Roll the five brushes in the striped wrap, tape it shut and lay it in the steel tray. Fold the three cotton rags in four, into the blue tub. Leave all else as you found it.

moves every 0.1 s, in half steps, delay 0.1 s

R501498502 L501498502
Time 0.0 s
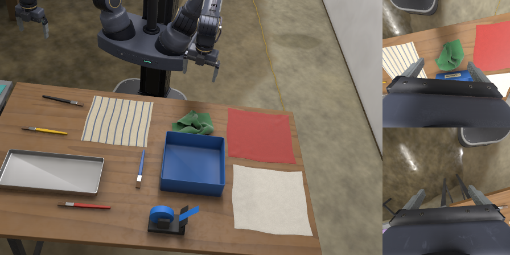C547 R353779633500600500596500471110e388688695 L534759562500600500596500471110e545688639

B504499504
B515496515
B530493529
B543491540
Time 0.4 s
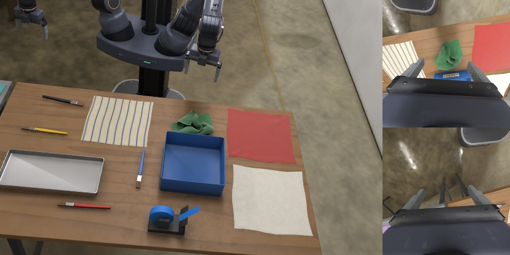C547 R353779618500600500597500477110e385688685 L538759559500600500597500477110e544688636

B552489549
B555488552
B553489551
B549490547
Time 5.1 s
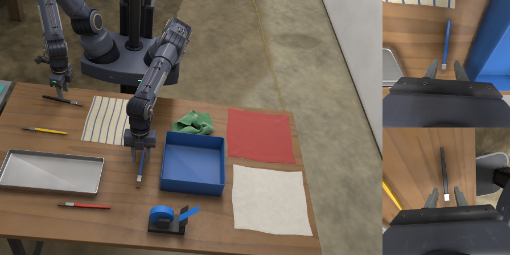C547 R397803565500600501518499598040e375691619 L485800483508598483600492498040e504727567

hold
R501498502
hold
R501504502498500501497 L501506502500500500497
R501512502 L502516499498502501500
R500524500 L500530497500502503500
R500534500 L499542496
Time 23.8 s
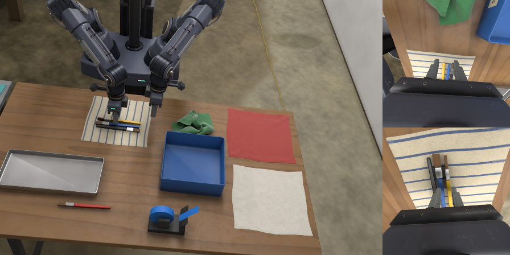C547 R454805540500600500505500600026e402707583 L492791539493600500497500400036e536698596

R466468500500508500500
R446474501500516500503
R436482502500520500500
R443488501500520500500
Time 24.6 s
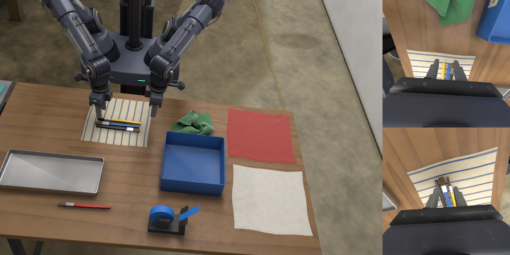C547 R440799539500600500521500598036e393701590 L492791539493600500497500400036e536698596

hold
R500492503e500496497 L500492503e506498498
R500480503e500484497 L500480503e506486498
R500466503e500470497 L501466502e503470497
R500454503e500460500 L498454501e499460498
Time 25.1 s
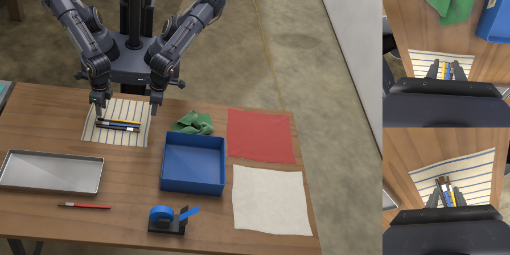C547 R440795540500600500521500598036e393698590 L492787539493600500497500400036e537694596

R498446501e500456503 L498446501e500456503
R500452500e500460500 L498450501e498458501
R501456502e500462497 L498456501e499460498
R500460503e500462497 L500460503e500462497
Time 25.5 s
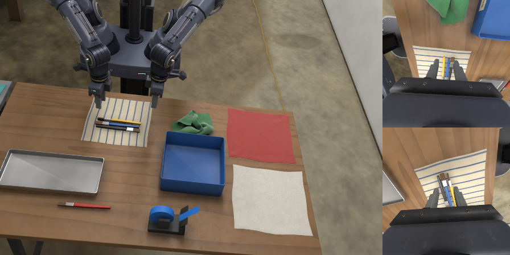C547 R440784540500600500521500598036e393688591 L492777539493600500497500400036e537685597

R498460501e500462497 L500460503e500462497
R498460501e500462497 L501460502e500462497
R498458501e502460496 L501460502e500460497
R500460503e503460497 L500460503e500460497
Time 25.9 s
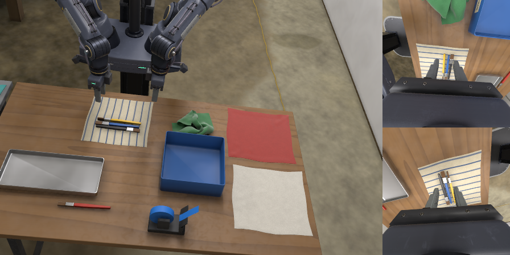C547 R440774539500600500521500598036e393679591 L492767539493600500497500400036e537676597

R501458502e502460499 L500456503e499460498
R501456502e500460497 L498456501e499460498
R500458503e500462497 L498460501e500460497
R498468501e500464494 L500468503e500464494
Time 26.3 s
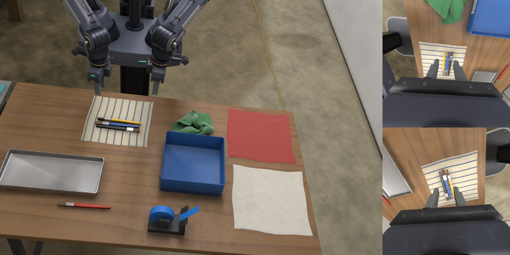C547 R440766540500600500521500598036e393670591 L492759539493600500497500400036e537667597

R498480501e502474493 L500478503e499472493
hold
hold
hold
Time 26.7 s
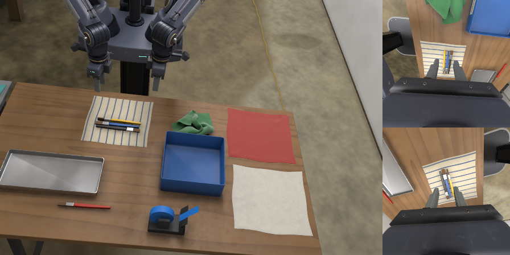C547 R440764539500600500521500598036e393667590 L492757539493600501497500400036e537663596

hold
hold
B502500500
B510499500
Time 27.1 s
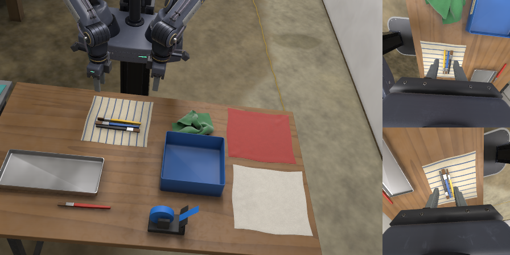C547 R440764539500600500521500598036e393667590 L492756539493600500497500400036e537663596

B523498499
B537497498
B548495497
B554495497
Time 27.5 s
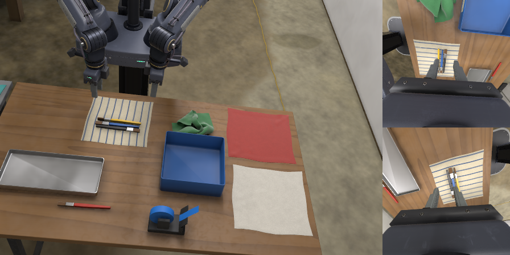C547 R437764525500600500521500598036e391667575 L490756524493600500496500400036e535663581

B557495498
B554495498
B547495498
B539496498
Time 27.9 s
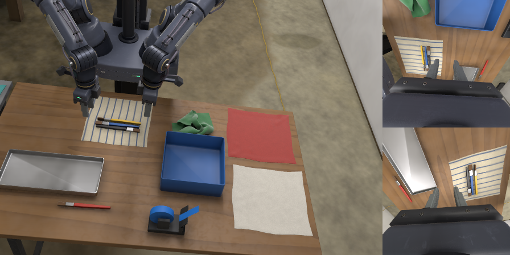C547 R434764501500600500522500598036e388667553 L486756500493600501496500400036e532663557

L500498503 B524498498
B511499499
hold
hold
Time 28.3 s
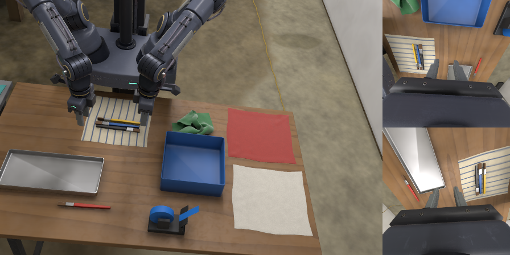C547 R433764496500600500522500598036e387666547 L485756494493600500495500400036e531663551

hold
hold
R501502492497498497500
R503506482496494495500
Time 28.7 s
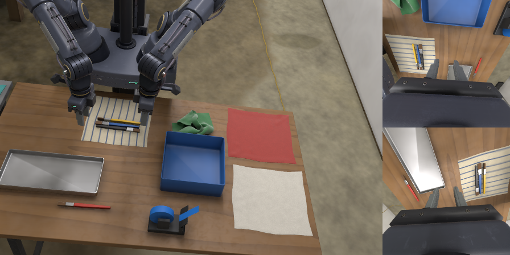C547 R433764495501600499521500598036e387667546 L485756494493600501495500400036e531663551

R503514463496492495500
R504520446495494494497 L500498503
R507528434495494494500
R509532424495494494500
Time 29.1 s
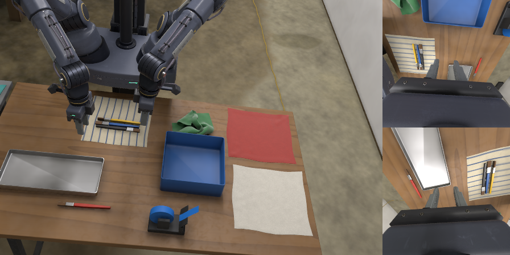C547 R434769483506600497516502599033e387673540 L485756494493600501495500400036e531663551

R509534418495494494500
R507538415493492495500
R505542417493492495500
R507544418495494494500
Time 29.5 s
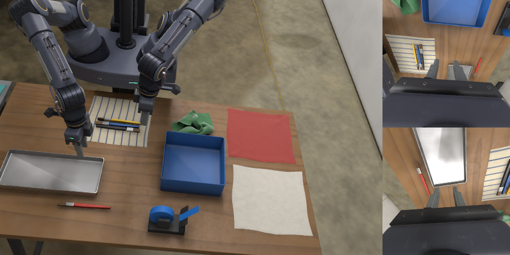C547 R436777465510599494511505599033e391687529 L485756494493600500495500400036e531663551

R507542428495494494500
R507544437493494495500
R505550444495494497500
R506558448497496497500
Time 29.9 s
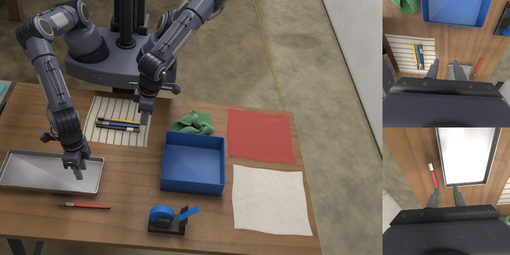C547 R437790449514599492506507600033e396703521 L485756494493600500495500400036e531663551

R504564452497498497500
R503566458497498497500
R504554468497496497500
R503538479
